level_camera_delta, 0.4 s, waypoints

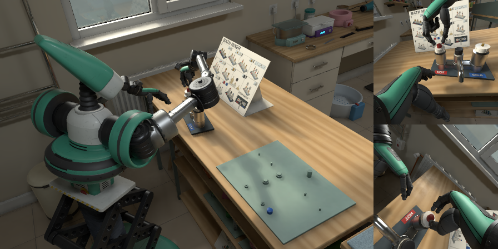R -71 774 1423, -1 100 2, -50 -3 87, 23, tips 14 26 124, 24 63 125, 6 65 125, -10 43 56, -22 42 51. L -217 854 1362, 36 89 -29, -70 5 -72, 96, tips 15 12 123, 21 -106 124, 4 -106 125, -13 -107 122, -28 -104 102. Base. Camera 927, -6 58 81, 100 10 0

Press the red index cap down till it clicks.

R494502513497500500501t501501500i500504500m500500500r500497507l501497506 L500500500 B500500500
